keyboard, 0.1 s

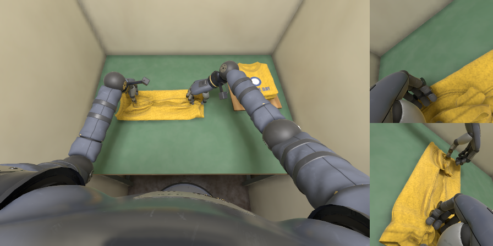R 61 664 448, -1 100 -3, -100 0 9, 32, tips 15 23 124, 21 70 125, 4 70 125, -13 70 122, -28 72 109. L -240 658 474, 1 99 -10, 13 -10 -99, 33, tips 15 -23 124, 21 -71 125, 4 -71 125, -12 -72 122, -27 -73 109. Base. Head 7 63. Camera 1486, 0 89 45, 100 0 0

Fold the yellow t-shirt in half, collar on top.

R> r8 s3 L> d1 r8 e2
